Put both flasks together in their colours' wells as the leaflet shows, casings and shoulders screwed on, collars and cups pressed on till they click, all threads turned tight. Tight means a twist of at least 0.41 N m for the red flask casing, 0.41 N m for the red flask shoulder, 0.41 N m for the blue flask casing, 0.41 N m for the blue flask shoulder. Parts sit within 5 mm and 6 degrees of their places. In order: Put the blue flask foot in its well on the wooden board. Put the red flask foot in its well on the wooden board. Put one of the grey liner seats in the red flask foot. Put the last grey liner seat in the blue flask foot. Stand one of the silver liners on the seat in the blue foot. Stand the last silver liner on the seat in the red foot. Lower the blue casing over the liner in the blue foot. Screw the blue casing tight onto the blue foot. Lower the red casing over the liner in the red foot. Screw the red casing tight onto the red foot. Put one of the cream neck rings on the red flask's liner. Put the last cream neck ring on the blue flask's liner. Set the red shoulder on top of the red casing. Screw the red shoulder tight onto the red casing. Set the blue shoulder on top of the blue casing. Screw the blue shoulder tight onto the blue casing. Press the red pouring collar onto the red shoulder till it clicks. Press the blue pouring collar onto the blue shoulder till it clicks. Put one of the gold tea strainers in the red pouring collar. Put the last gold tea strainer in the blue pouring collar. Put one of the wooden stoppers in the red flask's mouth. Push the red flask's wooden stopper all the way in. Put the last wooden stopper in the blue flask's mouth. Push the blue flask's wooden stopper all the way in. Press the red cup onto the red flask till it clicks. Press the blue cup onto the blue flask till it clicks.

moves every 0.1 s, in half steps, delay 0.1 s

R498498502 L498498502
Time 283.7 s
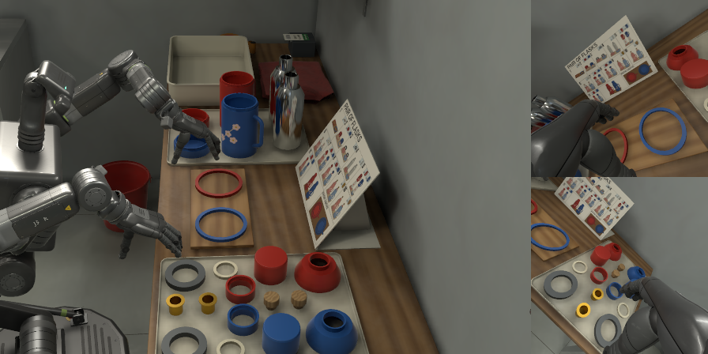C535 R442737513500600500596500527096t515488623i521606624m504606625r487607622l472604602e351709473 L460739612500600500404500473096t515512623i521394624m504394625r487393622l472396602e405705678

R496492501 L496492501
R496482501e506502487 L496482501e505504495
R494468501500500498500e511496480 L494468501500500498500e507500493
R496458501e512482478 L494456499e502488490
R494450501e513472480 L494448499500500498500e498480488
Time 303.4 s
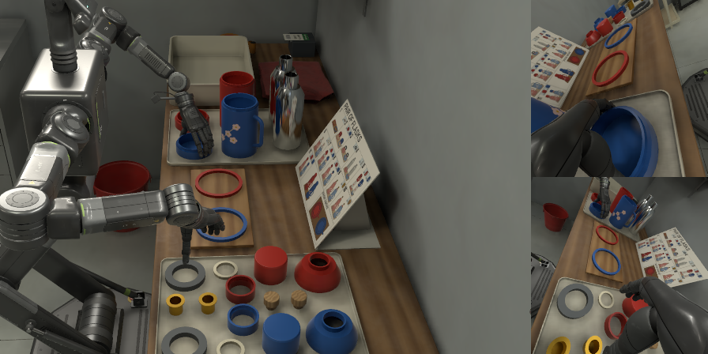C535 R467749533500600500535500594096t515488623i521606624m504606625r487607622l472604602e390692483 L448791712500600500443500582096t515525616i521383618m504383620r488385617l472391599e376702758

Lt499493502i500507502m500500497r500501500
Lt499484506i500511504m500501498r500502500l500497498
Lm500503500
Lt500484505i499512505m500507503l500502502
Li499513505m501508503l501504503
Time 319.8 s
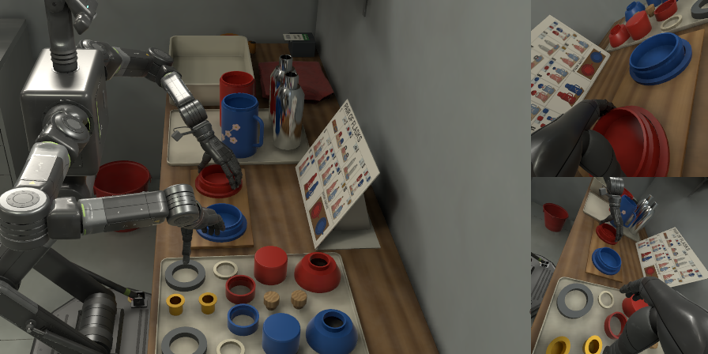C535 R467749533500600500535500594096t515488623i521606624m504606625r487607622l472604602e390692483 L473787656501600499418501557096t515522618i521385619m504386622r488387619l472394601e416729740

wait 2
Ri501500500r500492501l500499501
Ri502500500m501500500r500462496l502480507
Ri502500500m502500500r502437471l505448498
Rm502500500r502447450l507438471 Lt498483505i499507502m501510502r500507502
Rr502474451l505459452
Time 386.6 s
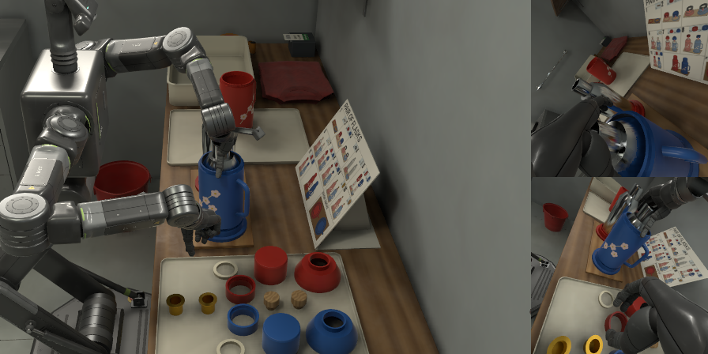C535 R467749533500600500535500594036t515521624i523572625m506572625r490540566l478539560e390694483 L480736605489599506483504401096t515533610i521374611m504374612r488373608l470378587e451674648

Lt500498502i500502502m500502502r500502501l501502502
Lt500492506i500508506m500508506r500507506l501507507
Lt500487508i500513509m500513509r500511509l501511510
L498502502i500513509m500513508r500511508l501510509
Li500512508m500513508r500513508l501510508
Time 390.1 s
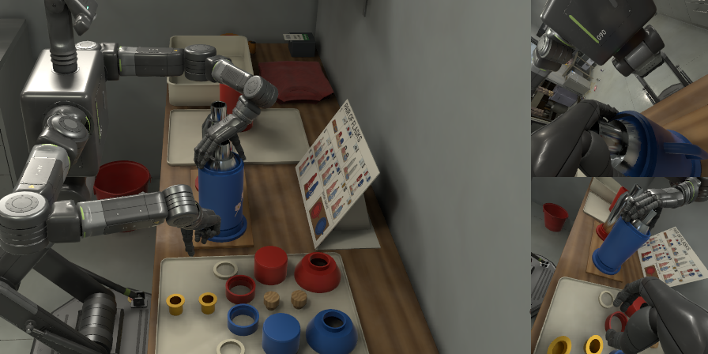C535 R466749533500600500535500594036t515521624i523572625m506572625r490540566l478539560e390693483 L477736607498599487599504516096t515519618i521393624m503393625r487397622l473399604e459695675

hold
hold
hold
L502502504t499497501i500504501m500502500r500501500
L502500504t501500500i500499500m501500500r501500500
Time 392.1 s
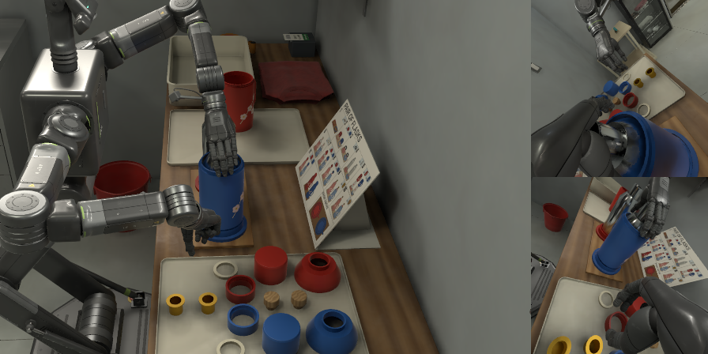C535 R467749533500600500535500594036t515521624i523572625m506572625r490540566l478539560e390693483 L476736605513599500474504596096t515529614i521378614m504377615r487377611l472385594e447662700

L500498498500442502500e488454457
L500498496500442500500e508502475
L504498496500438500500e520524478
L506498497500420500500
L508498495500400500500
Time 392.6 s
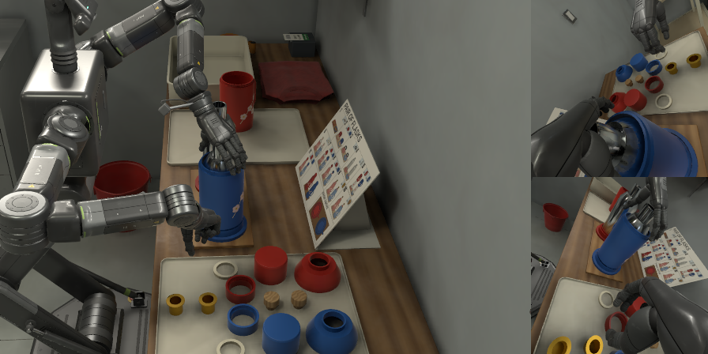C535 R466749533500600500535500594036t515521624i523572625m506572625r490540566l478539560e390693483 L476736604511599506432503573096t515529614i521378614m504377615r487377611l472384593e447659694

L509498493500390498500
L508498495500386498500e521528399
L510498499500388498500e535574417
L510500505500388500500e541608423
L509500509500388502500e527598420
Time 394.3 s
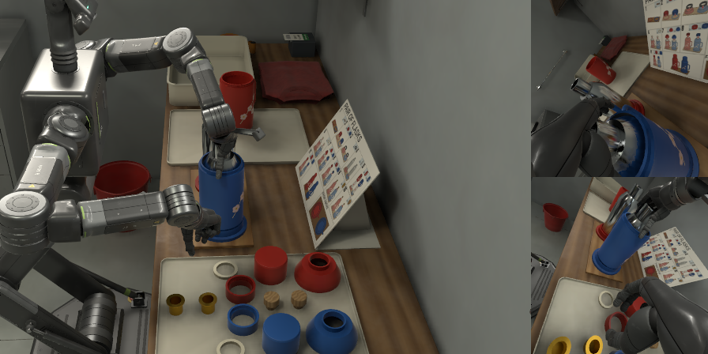C535 R467749533500600500535500594036t515521624i523572625m506572625r490540566l478539560e390693483 L480737605488599506482504402096t515529614i521378614m504377615r487377611l472384593e451675648

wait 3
Lt500495503i500507505m500505504r500506504l500505505
L500500504t500489506i500513508m500511507r500511507l500510508
L500502504t500488507i500514509m500512508r500512508l500511508
Li500514507m500512507r500512506l500509506
L498502502t500497502i500505503m500512504r500512504
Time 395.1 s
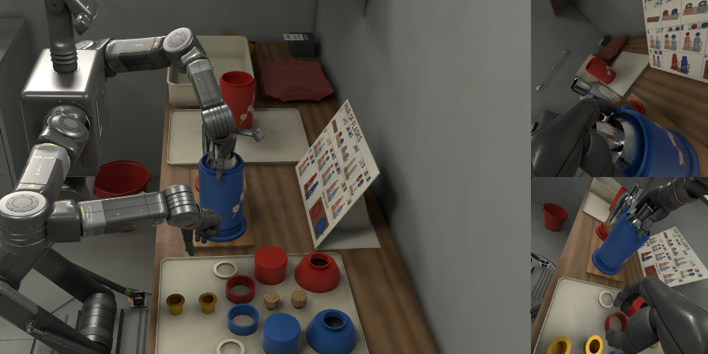C535 R467749533500600500535500594036t515521624i523572625m506572625r490540566l478539560e390693483 L480737605488599506482504402096t515519619i521389622m504388622r487388619l472396602e451675648

L498502502500502500500t500502498m500499499r500505502l500499500
L496504500500522500500t500499499i500504501e505510506
L496504496498546500500r500499500e512514521
L495504494498576502500t499493503i501508503m500505503r501501500l500501501e518518544
L493504491498598502500t499491503i501507503m500506503l499502501
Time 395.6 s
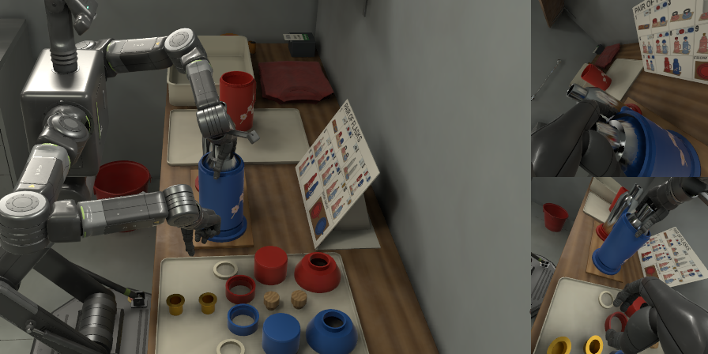C535 R466749533500600500535500594036t515521624i523572625m506572625r490540566l478539560e390693483 L480737605490599509462504408096t516521618i520392623m504389622r487394621l473398604e453677653

L491504493498610502500e516502566
L488504495498612500500t499493502e516504576
L486506497498612500500t499495501i500509503r500502501e518526590
L486506499500614502500
L486506501500614502500
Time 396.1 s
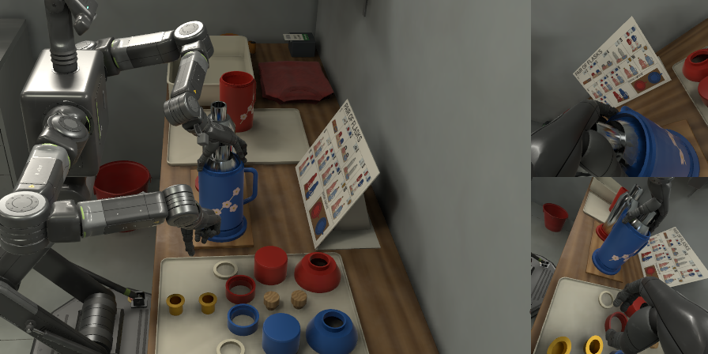C535 R466749533500600500535500594036t515521624i523572625m506572625r490540566l478539560e390693483 L479737603500599512405504469096t516518620i521392623m504392625r488395621l472400605e456677669

L486506505500614500500r500501500
L485506507500614500500t499494502r500499500e490520612
L485506511500614502500e483520603
L489508511500604502500t499492502i500510503m500504500r500501500e481512585
L491508513500594502500e479488558
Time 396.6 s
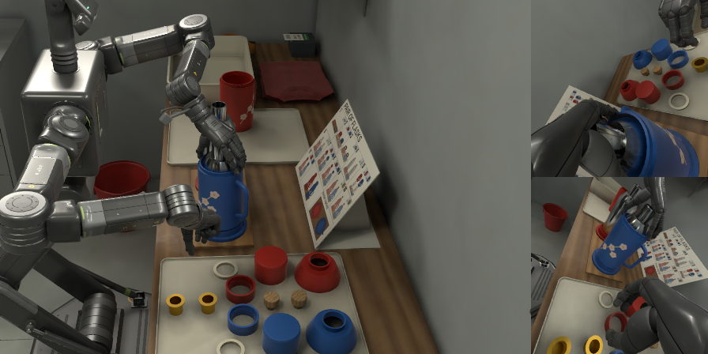C535 R467749533500600500535500594036t515521624i523572625m506572625r490540566l478539560e390694483 L477737603511599508423503564096t516518620i521392623m504392625r487394622l472400605e455681695

L493508513500586502500t499490503i500512504m500505501e479466538
L497506514500578500500e488488523
L499506512500572500500t500488503i500513504r500502501e501530516
L499508512500572502500e511562509
L501508514500576502500t500487503i500514504m500506501r500503501e514570495
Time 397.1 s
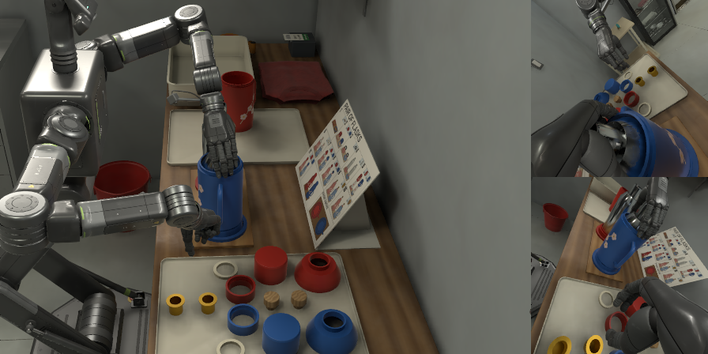C535 R466749533500600500535500594036t515521624i523572625m506572625r490540566l478539560e390693483 L475737605513599499487503599096t515517620i521392623m504392625r487395622l472400605e451680706

L503508512500580502500t500487503i500516505m500508501
L503508512500590502500t500486503i500517505
L505508512500602502500
L507508513500610500500e524532412
L509508511500614500500e521514391
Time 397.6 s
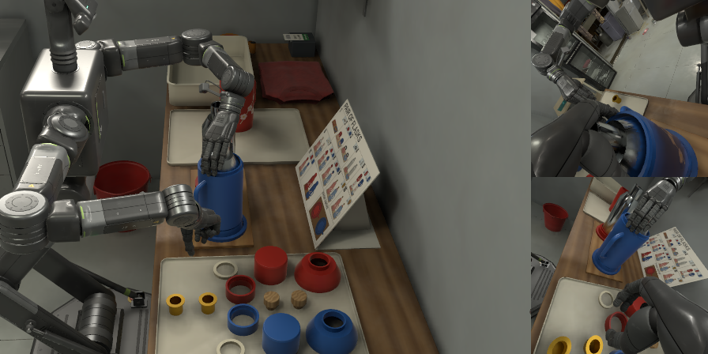C535 R466749533500600500535500594036t515521624i523572625m506572625r490540566l478539560e390693483 L476737607508599491558503581096t516516621i521392623m503392625r487395622l472400605e456695698

L509508509500602502500e513502395
L509508507500578502500e508496410
L505508506500550502500e503490438
L503508506500524502500
hold
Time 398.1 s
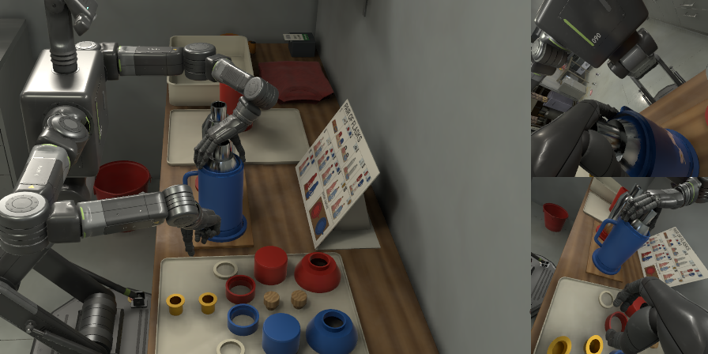C535 R466749533500600500535500594036t515521624i523572625m506572625r490540566l478539560e390693483 L477737607499599487599503515096t515516621i521393624m503392625r487395622l472400605e459695675

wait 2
L502506504t500493502i500508503m501504501r501501500
L502504504t501500500i500499500m500501500r500501500
L502500504t500501499m500499499r500499500l500499499
L502498504500498500500t500501499i500498499m500498499r500498500l500498499
L500498504500480500500t500502499i500498499m500497499r500497499l500497498
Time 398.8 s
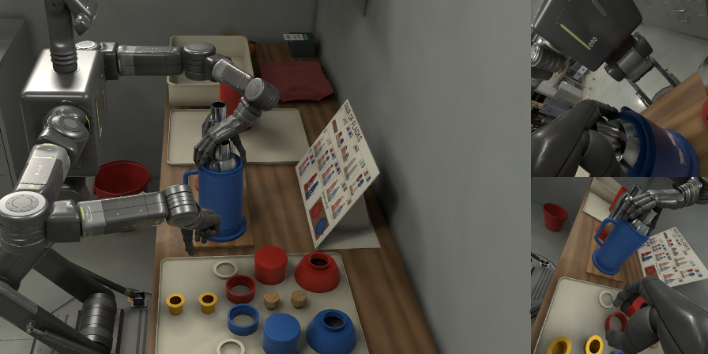C535 R466749533500600500535500594036t515521624i523572625m506572625r490540566l478539560e390693483 L477737608499599487599503515096t515518620i521391623m504391624r487394622l472400604e459695675

L496496502500454500500t500502498i500497498m500497498r500497498l500496498
L494496501500424500500t500506497i500485491m500491494r500490494l500490494e493500580
L492498499500402500500t499511494i500482487m500489492r500486491l500489492
L490498497500390500500t497508496r501488492l501491493e479482603
L489498493498390500500t498504497i500495494l500492493e474462590
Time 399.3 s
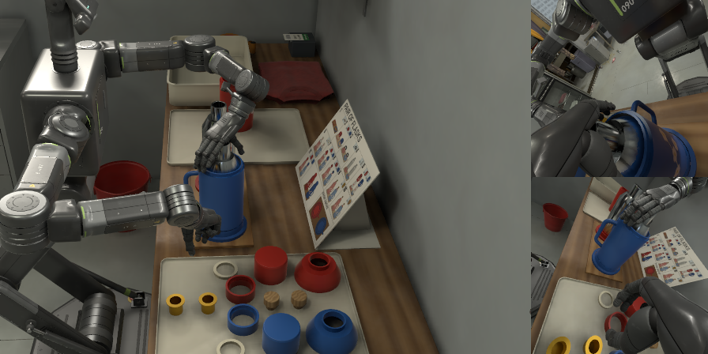C535 R467749533500600500535500594036t515521624i523572625m506572625r490540566l478539560e390693483 L476737607507599491567502574096t514529614i521376613m504379616r487380613l472387596e456694695

L491496493496398500500t501500499i500502501e474440566
L495494494496412500500l499496497e474426542
L497498494498418500500i500503502
L499496494498428500500e476404494
L498498496498436500500
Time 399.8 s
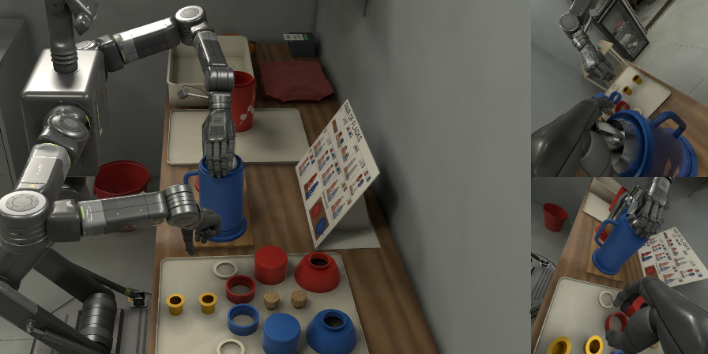C535 R467749533500600500535500594036t515521624i523572625m506572625r490540566l478539560e390693483 L476737605513599498494503600096t515528613i521378614m504378615r488378611l471382592e450674704

L498498496498438500500
L498500498500438502500e487442463
L500498496500434502500e505490470
L502498496500432500500e520526476
L504498496500424498500
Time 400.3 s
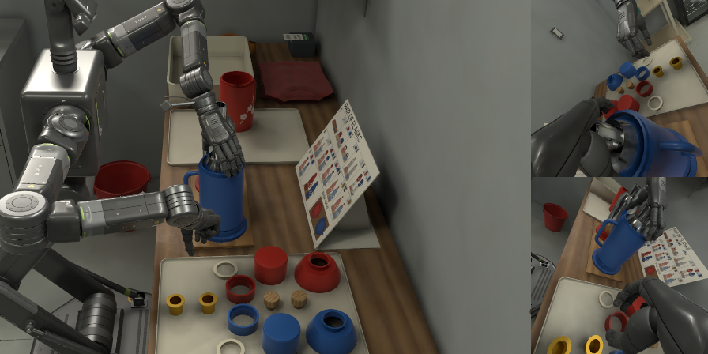C535 R466749533500600500535500594036t515521624i523572625m506572625r490540566l478539560e390693483 L476737604512599504446503584096t515528613i521378614m504378615r488378611l471382592e447662698

L508498495500408500500
L508498495500396500500
L508496495500390498500
L510498497500386498500e519534397
L510498501500386500500e532586412
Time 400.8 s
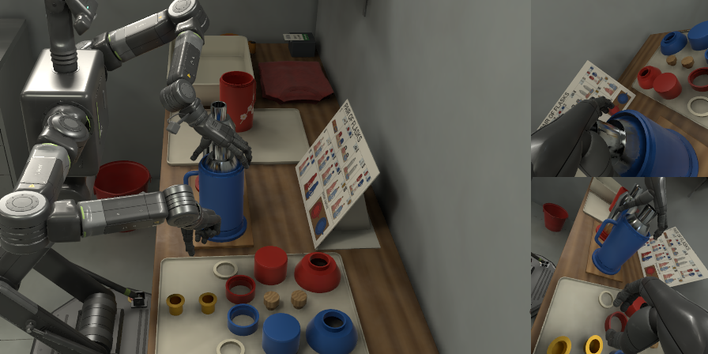C535 R466749533500600500535500594036t515521624i523572625m506572625r490540566l478539560e390693483 L478737603505599511401504513096t515528613i521378614m504378615r488378611l471383592e451663680

L509502507500388502500e525590418
L509502511502388502500
L507500509502390502500e493530415
L503500508502388500500e481500420
L501500508502400500500e476482430
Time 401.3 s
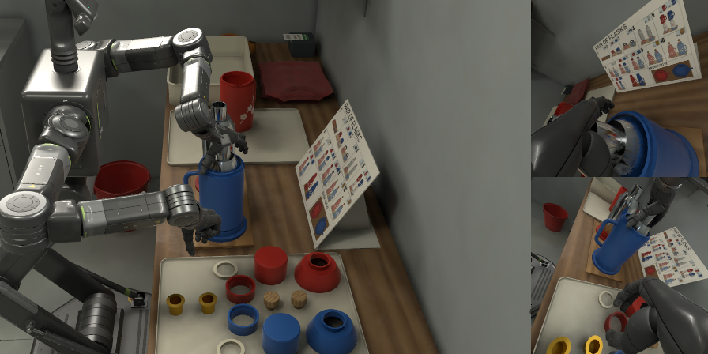C535 R467749533500600500535500594036t515521624i523572625m506572625r490540566l478539560e390694483 L480737604491599510444503417096t515528613i521378614m504378615r488378611l471383592e454678655

L501498508500420498500e479480446
L501500508498448500500e487490467
L501502506500476500500
L500498504500494500500
L498498502
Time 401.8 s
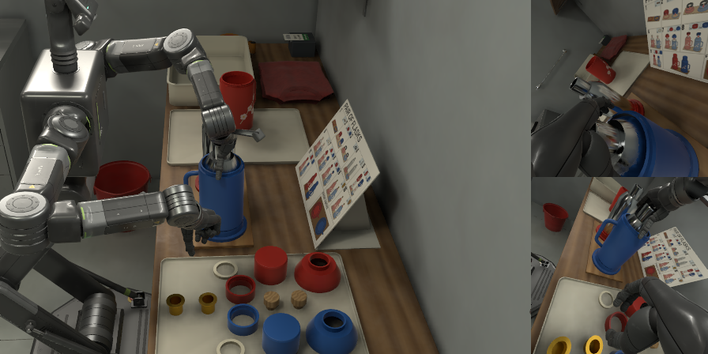C535 R467749533500600500535500594036t515521624i523572625m506572625r490540566l478539560e390694483 L480737605489599506483504402096t515528613i521378614m504378615r488378611l471383592e451675648

hold
Lt500495503i500505504m500505504r500504504l500505505
L500500500t500489506i500511507m500511507r500510507l500511508
L500502500t500489507i500513508m500512508r500512508l500512509
Lt500492505i500513507m500513506r500513507l500510507
L498502502t500498502i500511506m500511504r500512504
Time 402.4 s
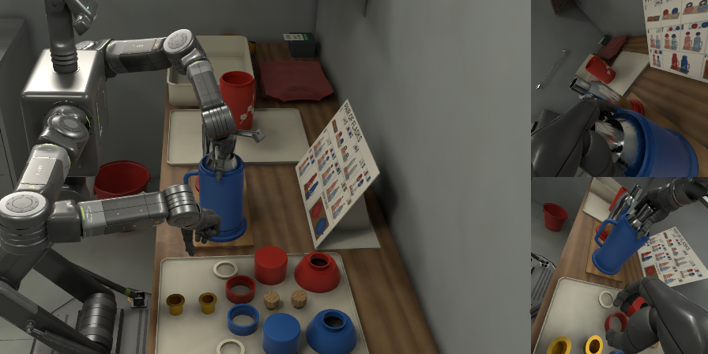C535 R467749533500600500535500594036t515521624i523572625m506572625r490540566l478539560e390693483 L480738605489599506483503402096t515519619i521389621m504389623r488388619l472396602e451676648

Lt500503497i500500499m500499499r500504502l500498499
L498504502500510500500t501499499i500500499
L496504498500530502500t500496500m500501500r500501500l500498499e505508510
L496502496500556500500t500492503i500508504m500507502r500501500l500504502e514516527
L496500496498582500500t499492503e519514542
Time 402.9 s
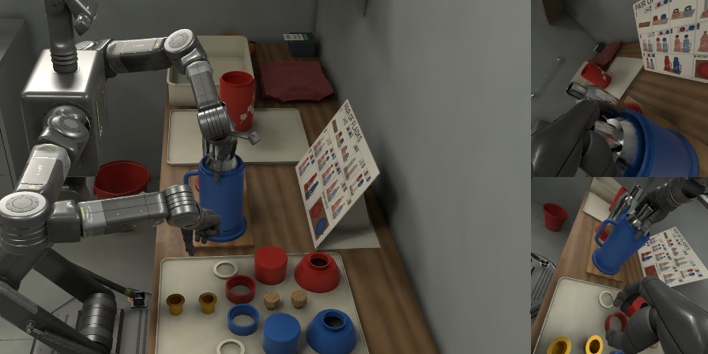C535 R466749533500600500535500594036t515521624i523572625m506572625r490540566l478539560e390694483 L480738605489599508469504405096t516520618i521390621m503390623r487394621l472396602e451676649

L494500496498598500500r500502501
L490504495500606502500m501506502e517506564
L490504495500608502500e516506574
L488504497500608502500t498495501e517522584
L488506499500606500500
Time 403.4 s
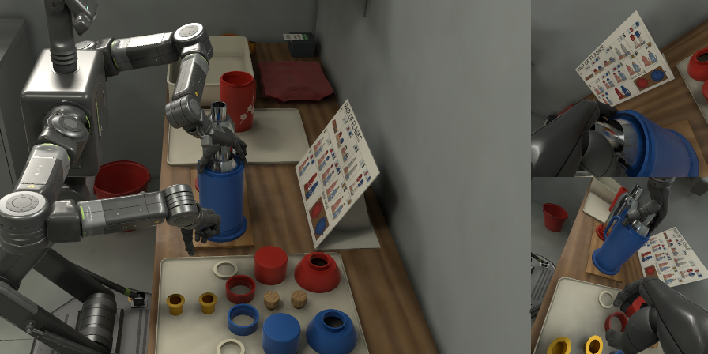C535 R467749533500600500535500594036t515521624i523572625m506572625r490540566l478539560e390693483 L479737603500599513404503473096t516517620i521391623m503392625r487394622l472400605e456678669

L486506503500606500500t499494502m501506501r501501500
L486506505500608502500t500493502i500508503
L485506507500606502500t501491503i500509503m501507501e491516602
L487506509498604502500e486520597
L489508511498600500500t501490502i500510503m500508501r500502501e483522587
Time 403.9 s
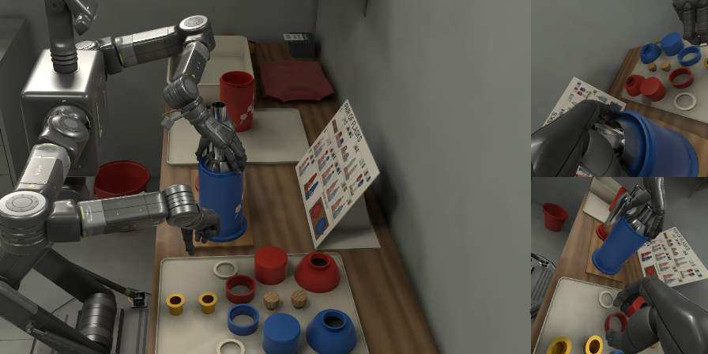C535 R467749533500600500535500594036t515521624i523572625m506572625r490540566l478539560e390693483 L477737603510599508421503562096t516516620i521392623m503392625r487394622l472400605e455681694

L491508511498596500500t500489502i500511503
L493508511500588500500
L495508510498582502500t500488503i500512504m501510501
L497508510498578502500
L499508512498580502500t501486503i500514504r501503501e506572504
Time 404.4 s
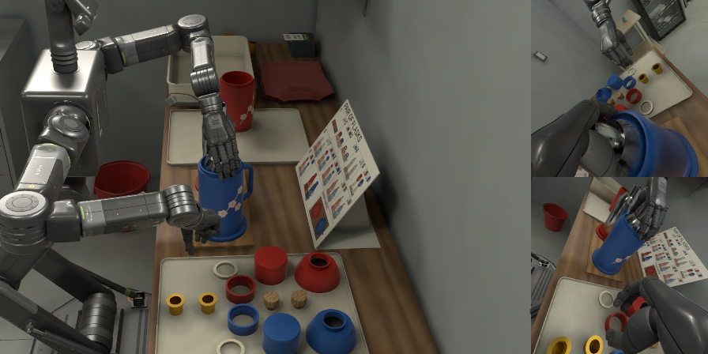C535 R467749533500600500535500594036t515521624i523572625m506572625r490540566l478539560e390694483 L476738605513599499487503599096t515516621i521392623m503392625r487394622l472400605e452688706

L499508512500578500500t501484503e509598489
L501508512498572500500e510588475
L499508510498562502500t497484503m501510501
L499508506498540502500
L498508504498518502500
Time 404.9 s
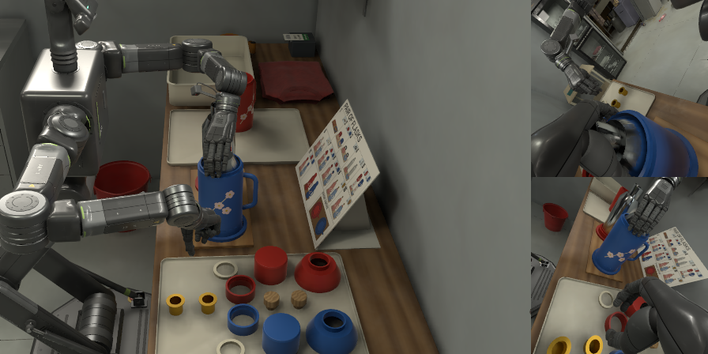C535 R467749533500600500535500594036t515521624i523572625m506572625r490540566l478539560e390693483 L476738606510599492541503591096t518516621i520393623m503393625r487395622l472400605e455703701

hold
Lt496484503m502510502
Lt495482503i500514504
L500510504498508502500t495476504i500517505m502512502r501503500
L502514504498516502500t496475504i500518505
L502518504500528502500t497474504i500519505m502513501
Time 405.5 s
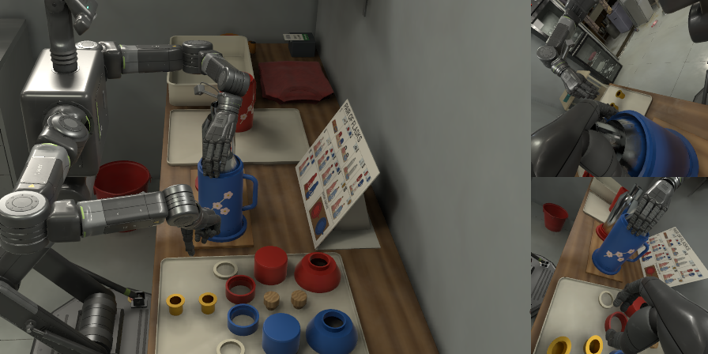C535 R466749533500600500535500594036t515521624i523572625m506572625r490540566l478539560e390693483 L476738606510599492543503590096t516516621i521392623m503393625r487395622l472400605e455703701

L504522504500536502500
L506524504500540502500
L505526506500540502500t499472504m501512501r501503501
L505526506500542502500
L505526506500542504500
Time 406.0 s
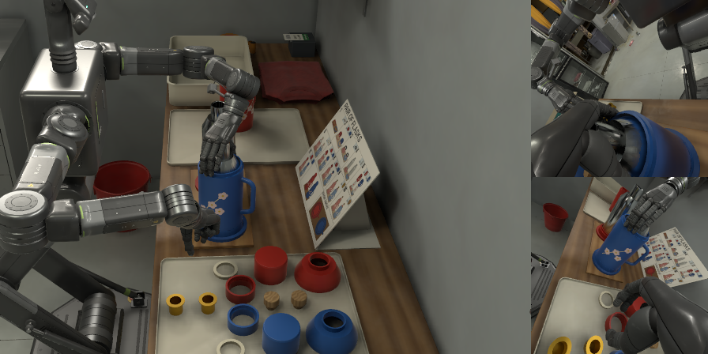C535 R466749533500600500535500594036t515521624i523572625m506572625r490540566l478539560e390693483 L476738606508599489566503575096t518516621i521393624m503394625r487396622l472400605e457705694

L505526506502542504500e508506457
L504526504502542504500e506502458
L506526504500542502500
L506526504500542502500
L506526504500542504500
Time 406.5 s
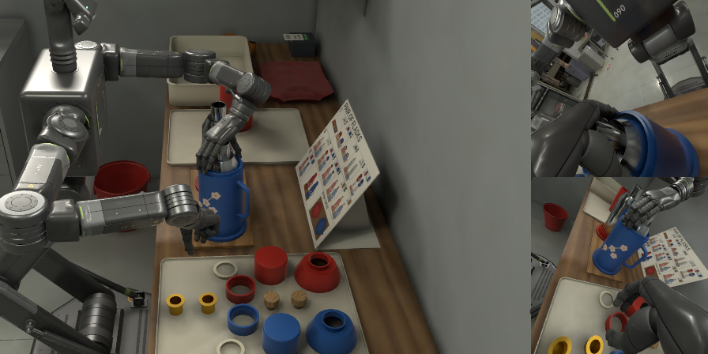C535 R466749533500600500535500594036t515521624i523572625m506572625r490540566l478539560e390693483 L477738607504599487588502548096t520516621i520393624m502394625r487396622l472400605e458703685

L504526504502542504500
L504526504502536502500e501498460
L504526504502528502500e501496468
L504526504500518504500e500502480
hold
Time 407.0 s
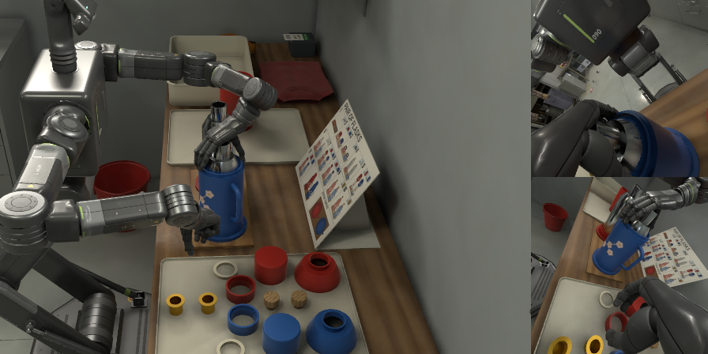C535 R466749533500600500535500594036t515521624i523572625m506572625r490540566l478539560e390693483 L477738607500599487598502519096t520516621i520393624m502394625r487396622l472400605e459700675

hold
hold
L502512504t496476504i500515504m502509501r501502500e501496492
L502500504t498490502i500506502m501504500r500501500e501480494
L502498502t500501500i500499500m500499500r500499500
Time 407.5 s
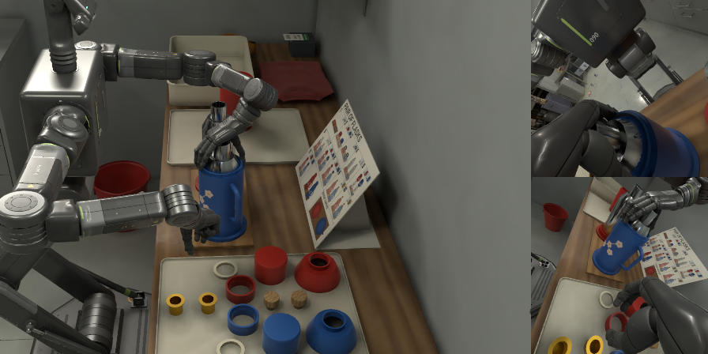C535 R466749533500600500535500594036t515521624i523572625m506572625r490540566l478539560e390694483 L477738607500599487598502518096t520516621i520393624m502394625r487396622l472400605e459699675

Lt500502499i500499500r500499500l500499499
L498500504500502502500t500503498i500499499m500499499r500498500l500498498
L500496504t500502498i500499499m500498499r500498499l500496498e499508494
L501472508500498502500t500504498i500495497m500495497r500495497l500494497
L501446516502492502500t496509495i500488491m501488492r501488492l500488492
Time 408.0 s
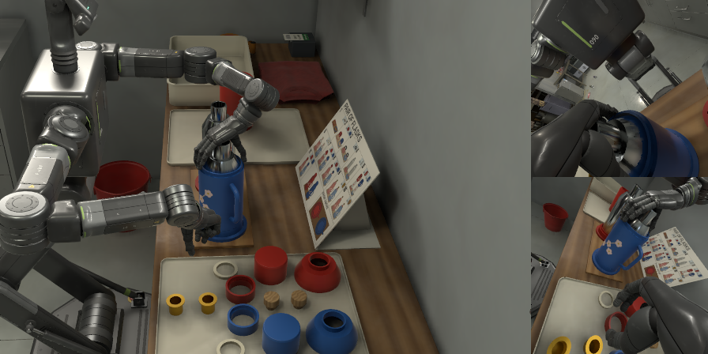C535 R466749533500600500535500594036t515521624i523572625m506572625r490540566l478539560e390694483 L477737607499599487599503516096t521519619i520391623m502391624r487394622l472398603e459698675

L500434544503478506500t493514490i500481485m501485489r501485490l499485488
L502436572505462510500t494513490i501483487m501485489r501485490l498484486
L504456599507450513500t499508493i501490492r500489492l498489489e487486605
L505474611509444515500t501504495r500492494e480492613
L504484615511442517500e468498616
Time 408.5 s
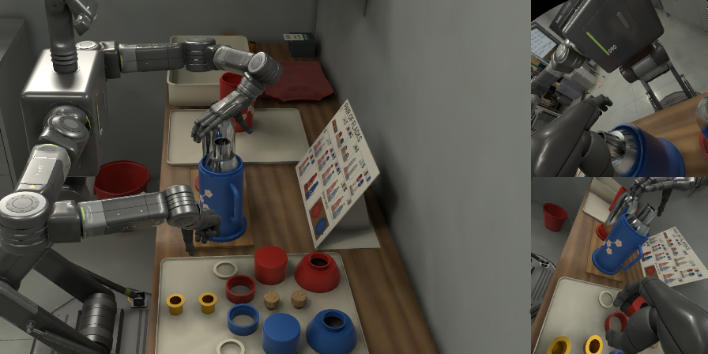C535 R467749533500600500535500594036t515521624i523572625m506572625r490540566l478539560e390693483 L478724621496599490591508540096t514534609i521372609m503372611r488375609l470378587e458694690

L504486613511442517500e461504609
L505484611511442515500e451498606
L504486613511440515500e445496602
L506486617511440515500e442498593
L504484617509442515500e437496585
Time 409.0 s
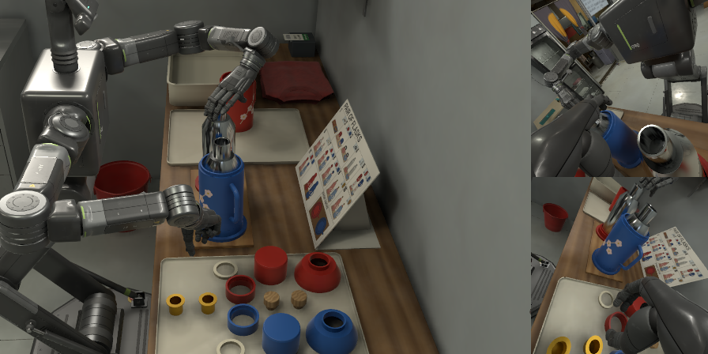C535 R467749533500600500535500594036t515521624i523572625m506572625r490540566l478539560e390694483 L480720653484599495551513585096t516535607i521372608m503371610r487371606l470376585e443693723

L504484615509442515500e433492577
L506490617507440517500e432492570
L506500615503442516500
L506506619501442514500
L504514617495444514500
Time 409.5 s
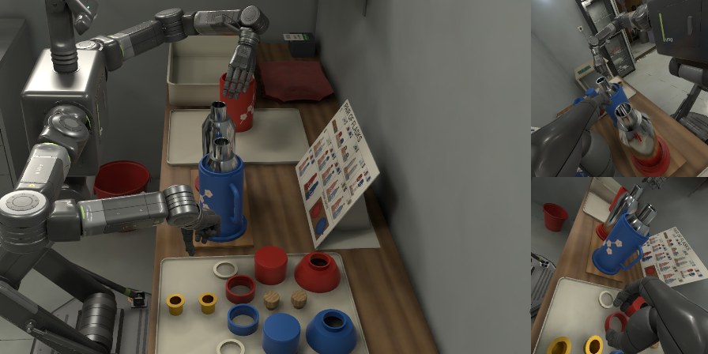C535 R467749533500600500535500594036t515521624i523572625m506572625r490540566l478539560e390694483 L481717683474596488498512599096t516535607i521372608m503371610r487371606l470376585e425693742

L504524617491442513500
L502528617489442513500e428516542
L502530617489442511500e431508536
L502530615487444511500
L502530613487444511500
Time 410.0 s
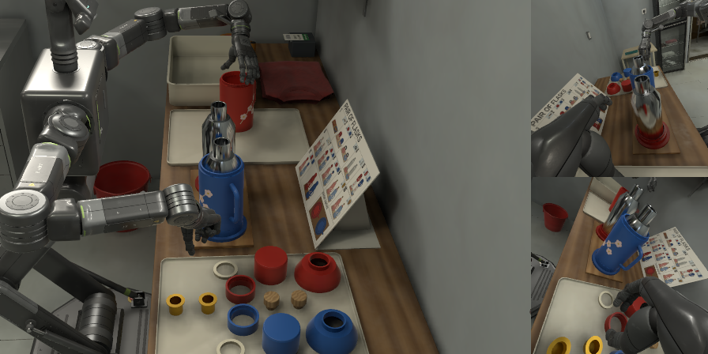C535 R466749533500600500535500594036t515521624i523572625m506572625r490540566l478539560e390693483 L482724713475591466447517583096t516535607i521372608m503371610r487371606l470376585e407697752

L502528615487442511500
L502528613489444511500
L502530613489442513500
L503530611487444513500
L501528608487444511500
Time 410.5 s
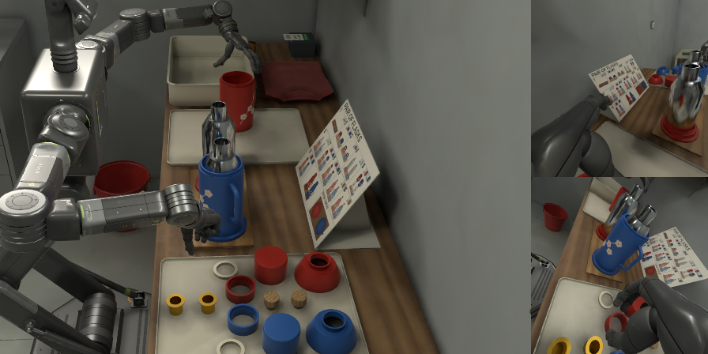C535 R466749533500600500535500594036t515521624i523572625m506572625r490540566l478539560e390693483 L483731739487584447414517548096t516535607i521372608m503371610r487371606l470376585e397700755

L501528600489448509500
L500528574493462507500
L500528542496478506500
L502518518498488504500e498496500
L502506504500496500500
